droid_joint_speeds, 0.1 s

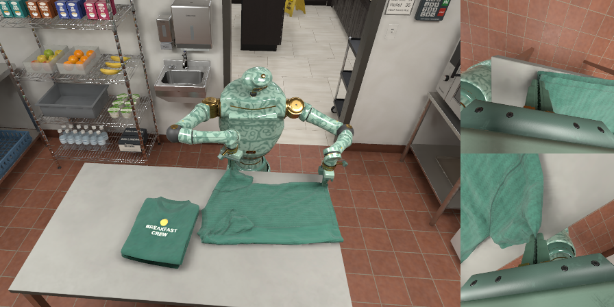R joints 107 37 -91 128 -122 108 83, 395 -118 69, 0 1 -100, -45 -89 -1, 3. L joints 66 65 -47 108 124 -129 -13, 480 376 34, 0 0 -100, 100 -7 0, 2. Torso joints 224. Base. Camera 1674 -106 1297, -75 -1 -66, -1 100 0

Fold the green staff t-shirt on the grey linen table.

[0.19, -0.05, 0.02, -0.36, 0.18, 0.08, -0.50, 1.00, 0.07, -0.01, -0.02, -0.04, 0.06, -0.07, 0.02, 0.99, 0.000, 0.000, 0.000, 0.00]
